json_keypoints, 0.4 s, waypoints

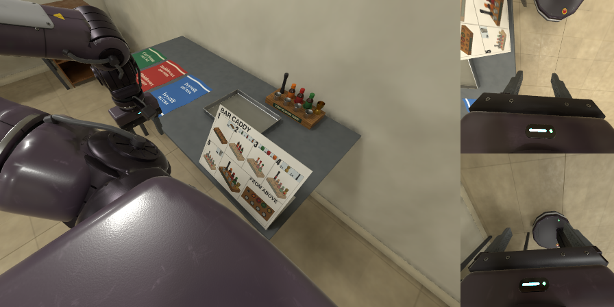R 154 -468 187, 0 0 -100, -100 0 0, 110. L 170 490 322, 0 0 -100, -100 -1 0, 59. Base. Head 48 54. Camera 100 52 740, 40 44 -81, 74 -67 0
{"right": {"points": [154.2, -468.1, 307.3, 219.1, -468.2, 187.3, 89.1, -468.0, 187.4]}, "left": {"points": [170.0, 489.0, 442.1, 130.2, 489.3, 322.2, 209.4, 489.9, 322.1]}, "base": [0.0, 0.0, 0.000], "head": [0.830, 0.940]}

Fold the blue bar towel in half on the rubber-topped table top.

{"right": {"points": [154.7, -467.1, 307.6, 219.5, -467.5, 187.5, 89.5, -467.2, 187.7]}, "left": {"points": [170.8, 489.8, 441.2, 131.0, 490.0, 321.3, 210.1, 490.5, 321.1]}, "base": [3.6, 104.1, -0.003]}
